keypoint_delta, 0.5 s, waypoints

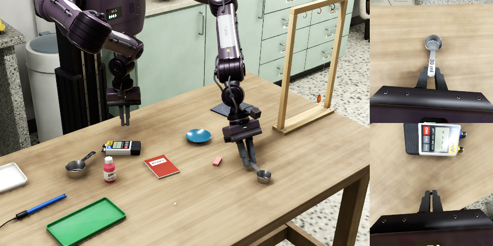R -197 876 1526, 0 100 0, -99 0 -13, 5. L 204 896 1320, 25 87 -43, -87 0 -49, 16. Base. Camera 922, 0 50 87, 100 -1 0

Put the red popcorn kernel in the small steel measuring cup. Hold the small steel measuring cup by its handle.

R564455433505499501496499500 L501500501504500502492500495 B500500500
